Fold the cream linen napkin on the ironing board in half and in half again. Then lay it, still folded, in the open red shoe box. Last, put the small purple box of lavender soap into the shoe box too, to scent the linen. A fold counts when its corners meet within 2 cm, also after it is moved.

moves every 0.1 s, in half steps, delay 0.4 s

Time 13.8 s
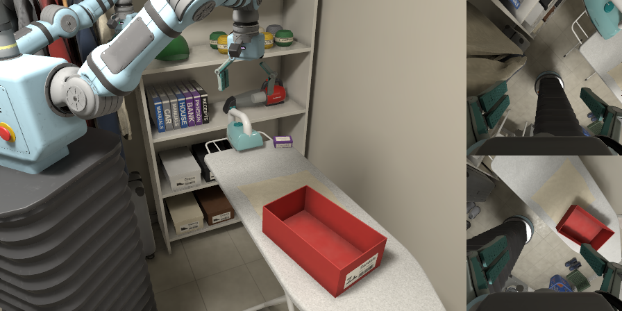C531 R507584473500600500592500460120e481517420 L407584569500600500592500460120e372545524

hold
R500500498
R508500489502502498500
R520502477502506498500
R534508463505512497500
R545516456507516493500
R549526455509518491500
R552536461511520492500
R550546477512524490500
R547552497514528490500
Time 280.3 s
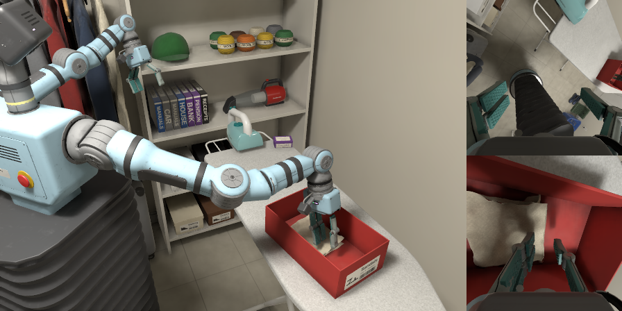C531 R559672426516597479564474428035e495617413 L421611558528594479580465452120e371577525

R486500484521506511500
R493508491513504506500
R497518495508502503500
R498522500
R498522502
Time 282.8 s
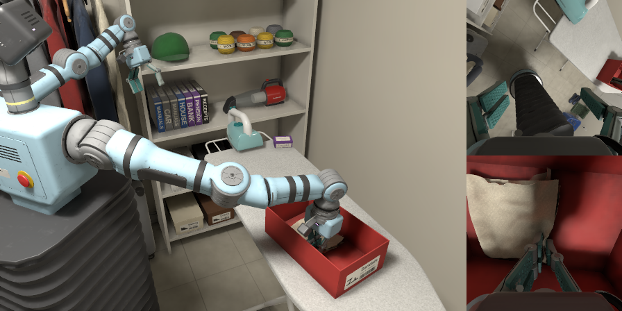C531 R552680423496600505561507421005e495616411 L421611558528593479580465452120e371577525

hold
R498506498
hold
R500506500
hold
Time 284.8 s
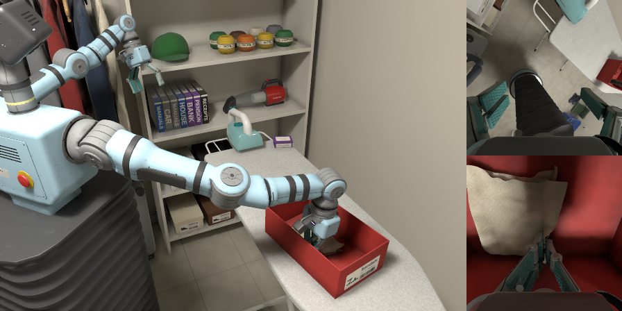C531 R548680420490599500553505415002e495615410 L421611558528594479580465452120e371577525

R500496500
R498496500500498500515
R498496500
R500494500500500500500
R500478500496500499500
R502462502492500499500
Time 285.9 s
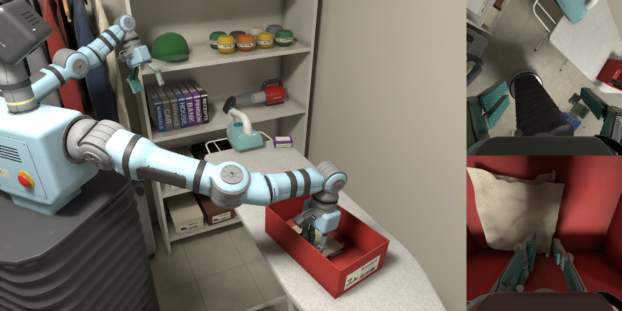C531 R549675420491599497553502415030e495613409 L421611558528594479580465452120e371577525

R553504514497470477500
R551502514499472478500
R543502510501476480503
R533502507500482484500
R522502503499482490504
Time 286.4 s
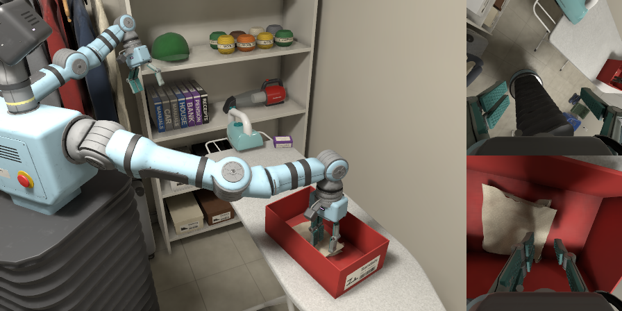C531 R558671422504600494568493428037e496613414 L421611558528594479580465452120e371577525

R512502504495458495500
R504500501486428500503
R500500500482416501500
R500500500482414501503
R500498500479410503500
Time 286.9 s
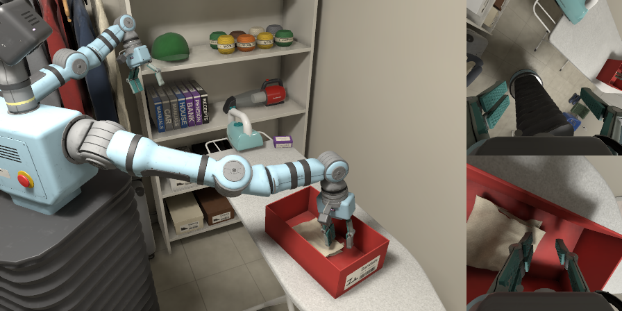C531 R568672425520598496580482443044e497613418 L421611558528594479580465452120e371577525

R500498500481412503503
R500500500481412503500
R500500500482414501503
R500500500481414503500
R500498500481412503503
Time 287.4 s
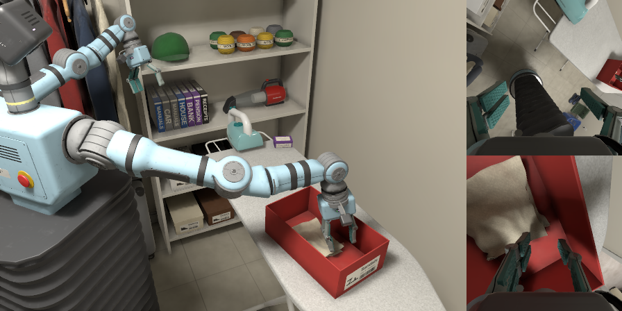C531 R568672425521598496597480516050e497614417 L421611558528594479580465452120e371577525

R500498500481412503500
R500500500482418501500
R498500500488448500500
hold
R500500500500498500500
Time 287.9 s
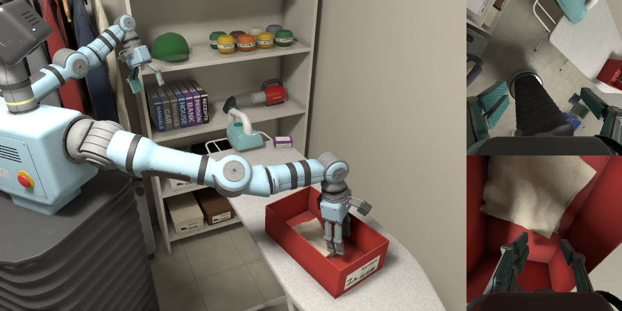C531 R568672425521598497552491585060e497614417 L421611558528594479580465452120e371577525

hold
hold
R503502496497498495508
R507506495493492491518
R507508493490488486500
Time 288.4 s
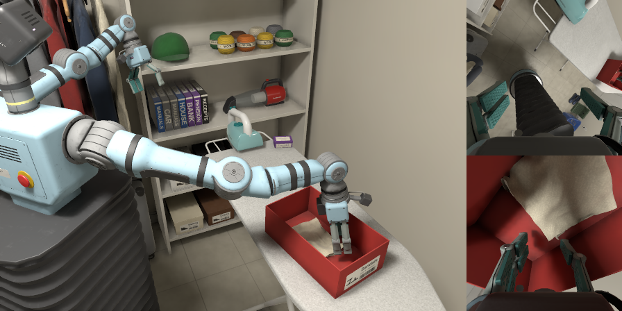C531 R568672425522598496516500599060e496614416 L421611558528594479580465452120e371577525

R507512493490488486504
R505514495491492491500
R504516499497496495500
R502518500498498498500
R500520500
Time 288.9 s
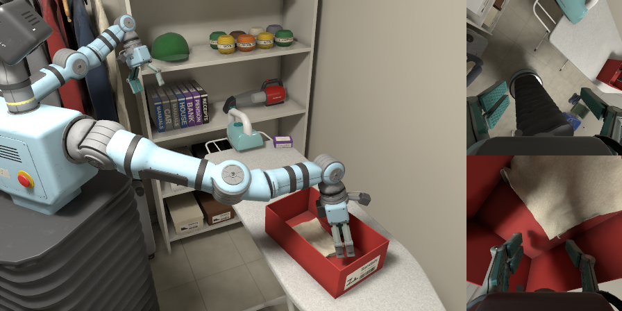C531 R570673424528596493511504599078e495615412 L421611558528594479580465452120e371577525

R498520500
R498518500
R498510500
hold
hold
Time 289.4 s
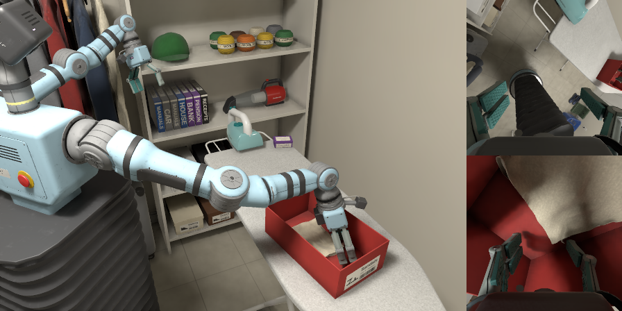C531 R570678423533594490507508599080e494618411 L421611558528594479580465452120e371577525

hold
R500502500
R500504498
R501504496
R503502492
R503502490
R503504490
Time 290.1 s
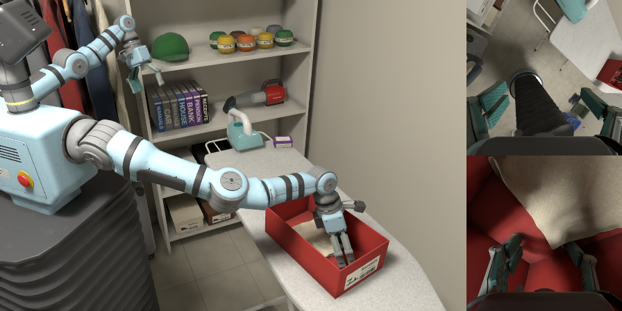C531 R570680423533594490507508599080e494619411 L421611558528594479580465452120e371577525

R501502490
R501502492
hold
hold
hold
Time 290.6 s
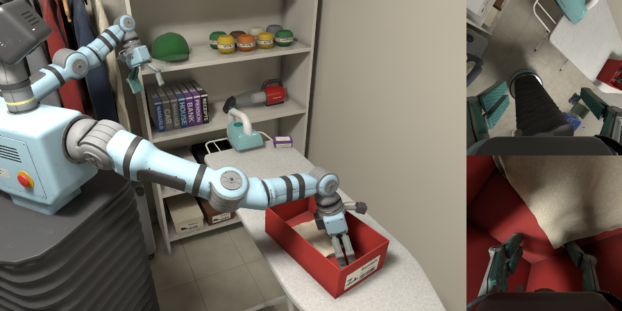C531 R571680422533594491507507600081e494619412 L421611558528593479580465452120e371577525

R500500498
R500498498
R503498494
R503500492
R503500492
R503498490
R503500490
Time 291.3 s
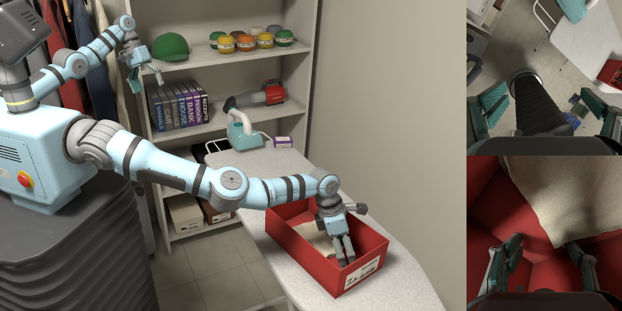C531 R571680421533594491507507599080e494618411 L421611558528594479580465452120e371577525

R503500492
R503500496
hold
hold
R499496504500500500495
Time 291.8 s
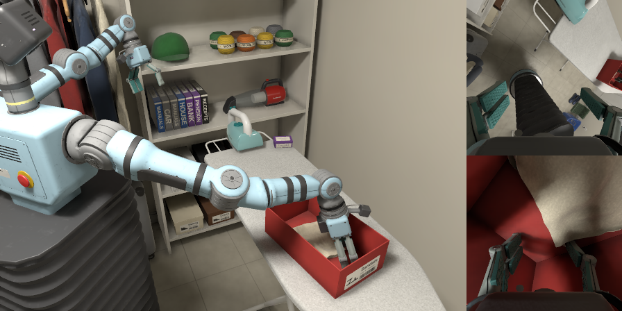C531 R572680419533594490507508599080e495618412 L421611558528594479580465452120e371577525

R499494506500500498490
R499496506
R499498504498500500485
R499498504
R499498504500500498494
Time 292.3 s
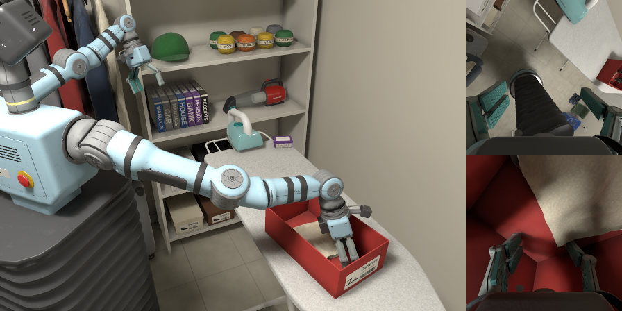C531 R572680418533594490507508599080e495618413 L421611558528594479580465452120e371577525

R499498504500500498500
R502496502
R502498498
R503500494
R503500492498500498500
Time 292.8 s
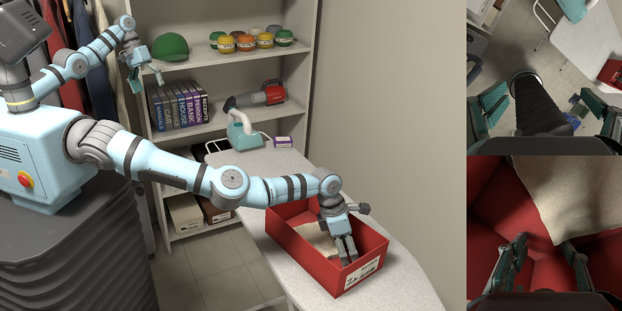C531 R572679420534594490507508599059e495618412 L421611558528594479580465452120e371577525

R503498492
R503498494
R503500494
R501500496
hold
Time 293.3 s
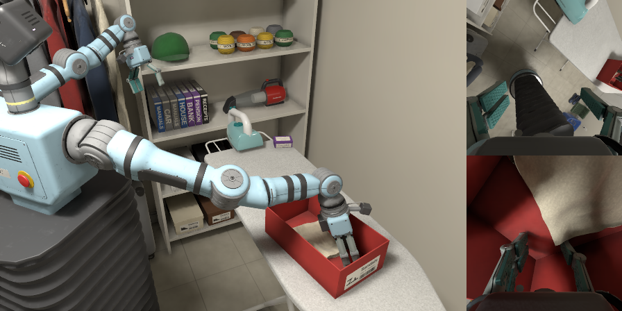C531 R573679419534593489507509599060e495618413 L421611558528594479580465452120e371577525

hold
hold
R500498502500500500495
R501498504500500500490
hold
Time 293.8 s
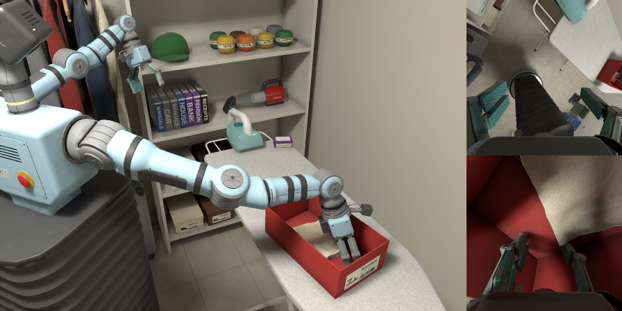C531 R574679418535593489507509599060e495618413 L421611558528594479580465452120e371577525

hold
R500500498
R503500494
R503500494
R501500494
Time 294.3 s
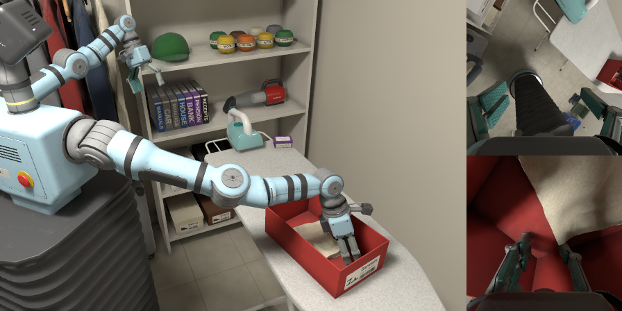C531 R574679418535593489507509599050e495618414 L421611558528594479580465452120e371577525

hold
hold
hold
R500502500
R500504500
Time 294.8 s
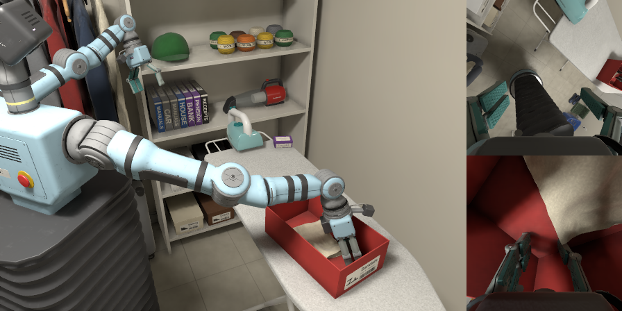C531 R574679417535593489507509599050e495617415 L421611558528594479580465452120e371577525

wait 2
R500496500
R502490500
R504480501
R506470503
R501468506
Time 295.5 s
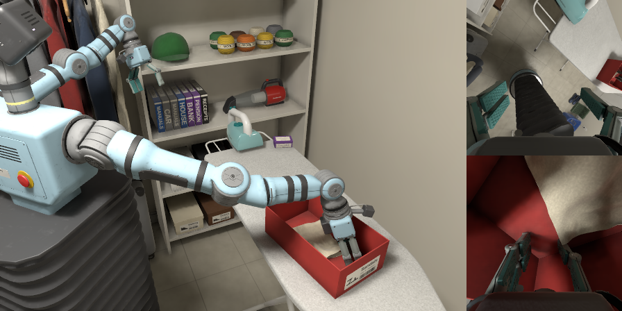C531 R574679417535593489507509599050e495618415 L421611558528594479580465452120e371577525

R497470510500502500506
R491480509504506501500
R485492508508510503513
R476500509511514506500
R474500510513518506506
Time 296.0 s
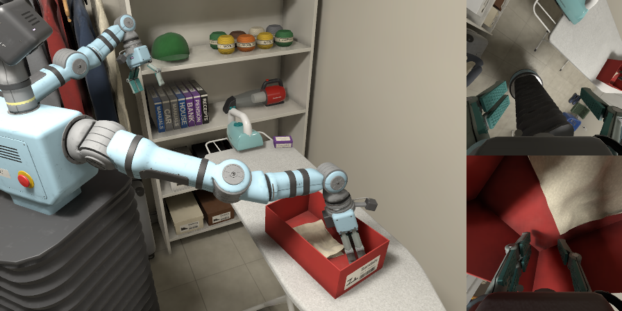C531 R575674418535593489507509599050e496615415 L421611558528594479580465452120e371577525

R478500509511516506500
R483500508509510505500
R489500504505506505500
R496500501502502502500
hold
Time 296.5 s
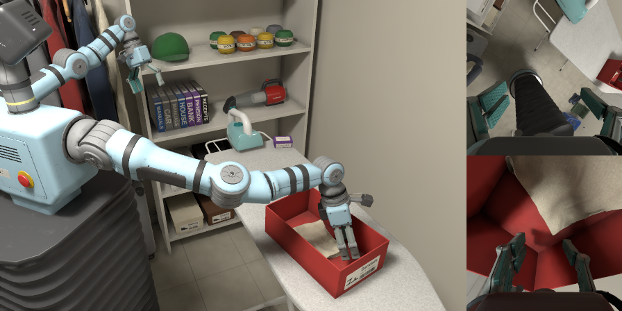C531 R571671421532595492518503598070e495613409 L421611558528594479580465452120e371577525

hold
R503500494502506498494
R509500491505512495483
R514500486509518493500
R519502483513522492478
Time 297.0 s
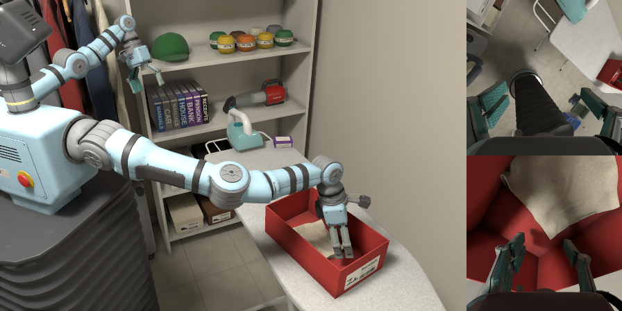C531 R569671422529596494523499597069e495613407 L421611558528594479580465452120e371577525

R521504483514524490500
R520506485514526490493
R516510488515528492500
R511516494515528494500
R509518497513524496500
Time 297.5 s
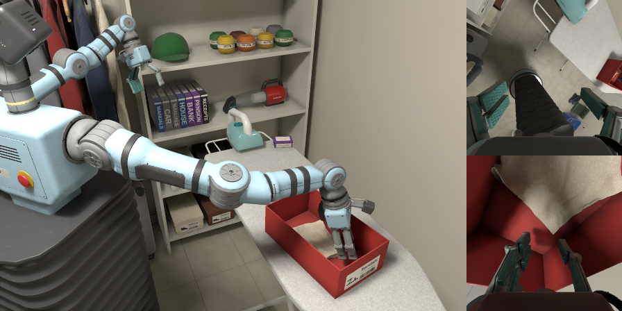C531 R572672419532595496535492593045e495612407 L421611558528594479580465452120e371577525

R507516497510520498497
R504512499508514499500
R504508501506508499500
R502502500502504498500
hold
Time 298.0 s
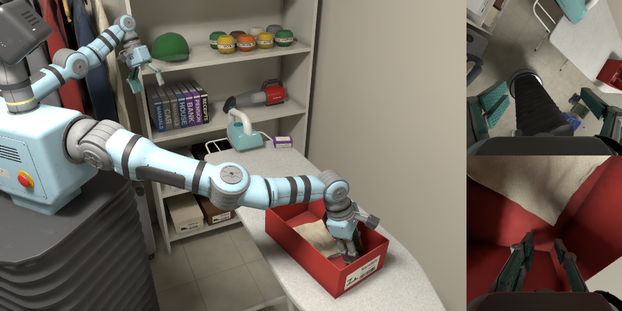C531 R576675416537593501555477580038e495614408 L421611558528594479580465452120e371577525

hold
hold
R498498502500506500500
R495496505502516502500
R493494509503524505500
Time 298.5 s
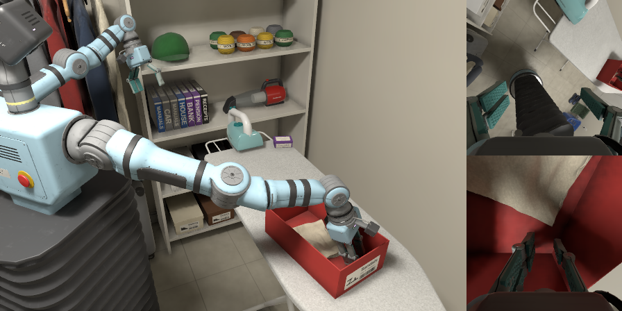C531 R577677416538592502561473575035e495615410 L421611558528594479580465452120e371577525

R492492513505528505500
R490492513505530505500
R490492511503530505500
R493494507501522504500
R495496505502514502500
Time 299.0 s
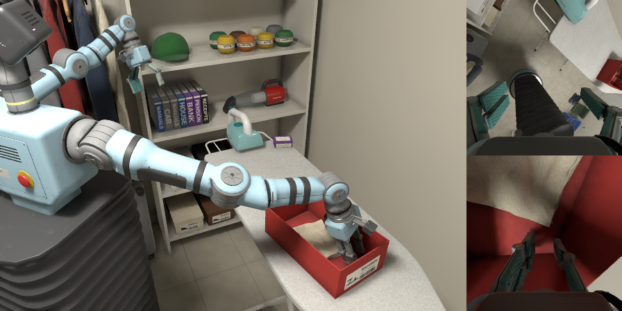C531 R576677417537593500567473569035e495615411 L421611558528594479580465452120e371577525

R494498511
R490498515500502500500
R488496514
R490492513
R492488511
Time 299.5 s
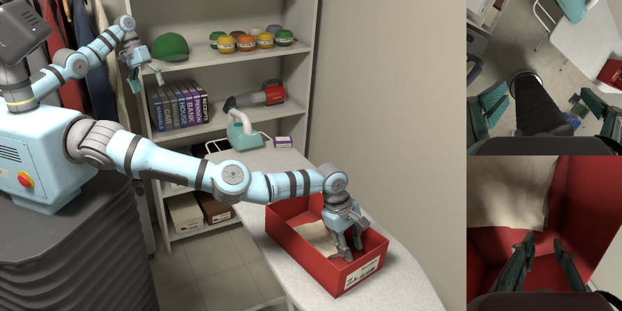C531 R574675420533594494583474549035e496615414 L421611558528594479580465452120e371577525

R492488511
R493494509
hold
hold
hold
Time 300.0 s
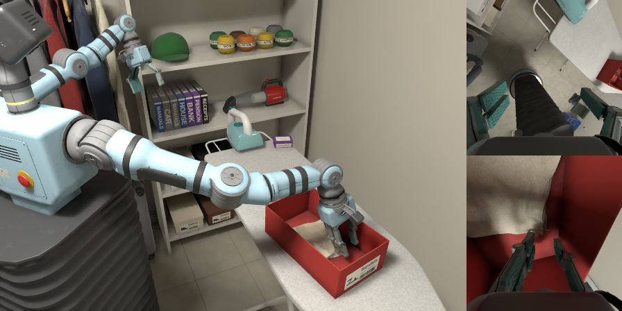C531 R572673423533594494583474549035e495615410 L421611558528594479580465452120e371577525

R496494501
R493488505
R491486507
R491486507
hold
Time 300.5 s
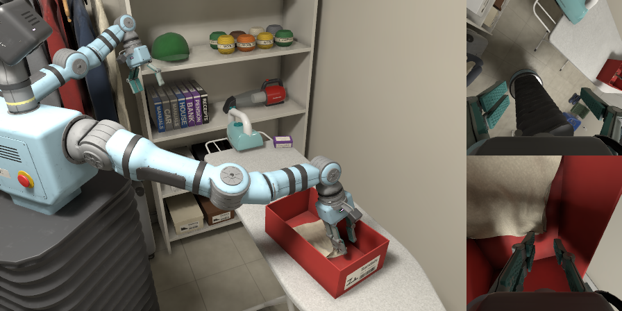C531 R571672424533594494583474549035e495615409 L421611558528594479580465452120e371577525

R498498502
hold
hold
R501498494494498501500
R500498486488496502503
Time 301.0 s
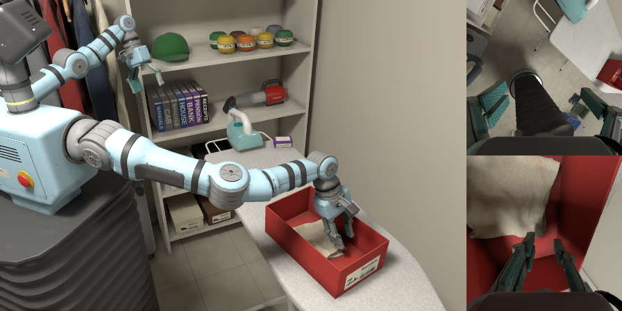C531 R569670426533594494583474549035e495612406 L421611558528594479580465452120e371577525

R501500478481494503500
R502500472475492504500
R501500466475490504500
R502500462477488505500
R501500466481490503500
R502500476485488504503
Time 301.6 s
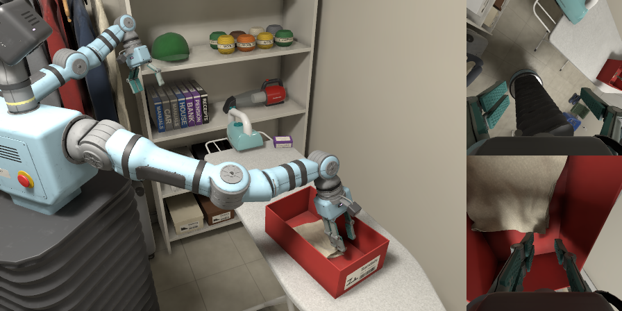C531 R570670424532594489583478552038e495614409 L421611558528594479580465452120e371577525

R500500486485468508500
R499500496480446515500
R500498500477434519500
R500498500479434521500
R500500500479432521500
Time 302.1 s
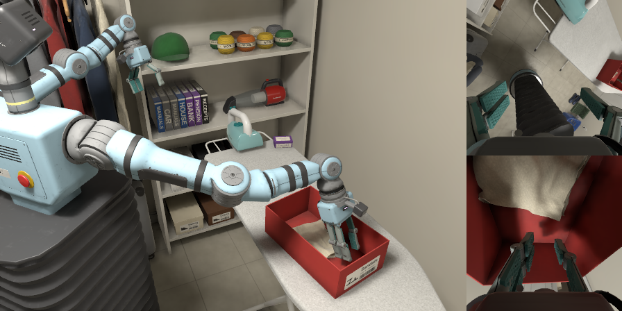C531 R570670414530592474576494564040e495615413 L421611558528594479580465452120e371577525

R500502500479436519500
R498516502486460510500
R497530504495486503500
R497536504
R497532504
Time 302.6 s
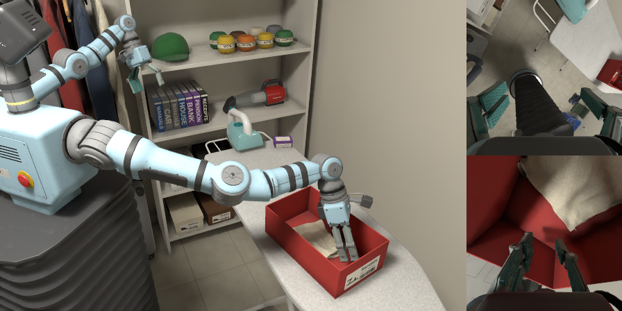C531 R570670414529592473528519594041e496615413 L421611558528594479580465452120e371577525

R500520502
hold
hold
hold
hold
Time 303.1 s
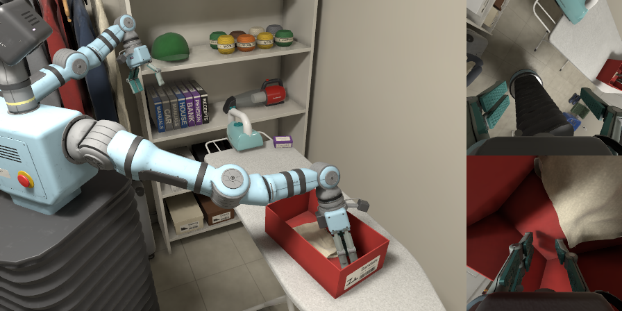C531 R570677415530592473510525596041e495619415 L421611558528594479580465452120e371577525

R495500505502500502500
R493500509506498503500
R492500511506498503500
R493500509506500503500
R495504505
R498506502
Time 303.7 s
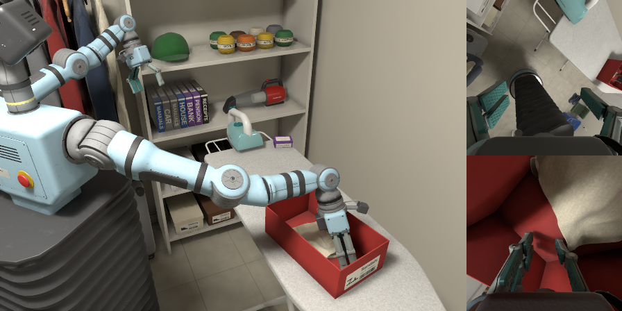C531 R570678415529592473510525596041e495619415 L421611558528594479580465452120e371577525

R502506502
R503504505502500500500
R507504507503500496500
R509504509503498494500
R509502509505498497500
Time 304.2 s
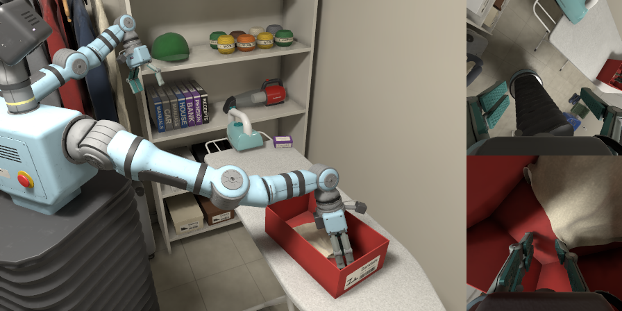C531 R568678417528593477509522597041e495619414 L421611558528594479580465452120e371577525

R509502509505500497500
R508502511505500495500
R508502511505498495500
R509502509505498495500
R511502510
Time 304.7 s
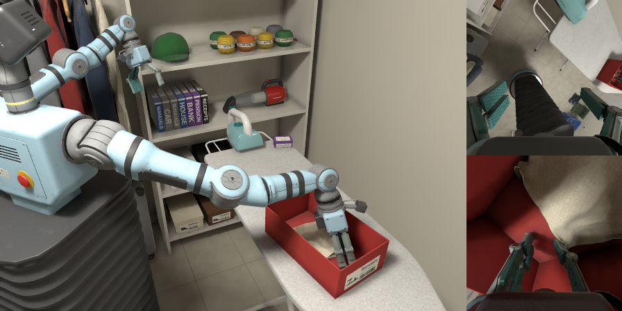C531 R570679418530593479508519598040e495619415 L421611558528593479580465452120e371577525

R509502509501500496500
R506502511
R505502509499500496500
R505502509
R505502509498500498500
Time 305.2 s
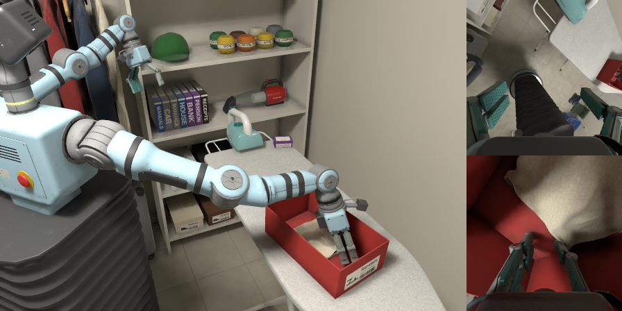C531 R572679421534593484508514599040e495620416 L421611558528594479580465452120e371577525

R505502509498500498500
hold
hold
hold
R502502500500500498500
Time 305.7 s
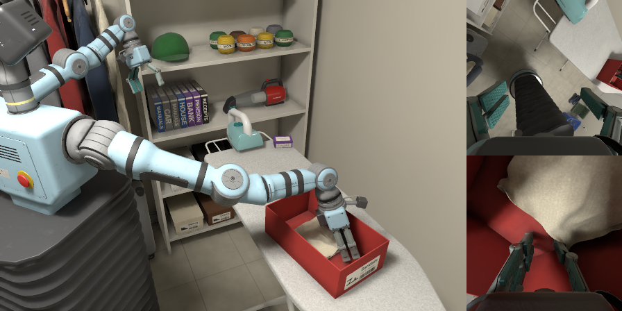C531 R574679424537592483509515599040e495620419 L421611558528594479580465452120e371577525

R504500503
R504496503
R504492501
R503488494
R504486488500498498500
